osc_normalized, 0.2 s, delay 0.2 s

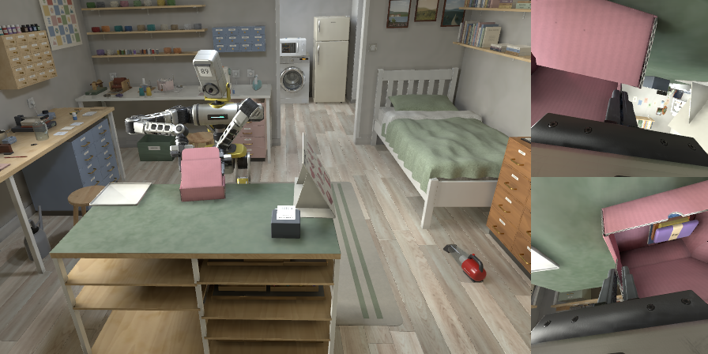R 476 -154 949, 63 6 -78, -9 100 0, 11. L 475 41 917, 94 8 -32, -9 100 0, 2. Base. Camera 2218 257 1704, -91 0 -42, 2 100 -3

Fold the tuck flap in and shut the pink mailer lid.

[-0.027, -0.004, 0.027, 0.000, 0.000, 0.000, 0.71, 0.000, 0.000, 0.000, 0.000, 0.000, 0.000, 1.00, 0.000, 0.000, 0.000]
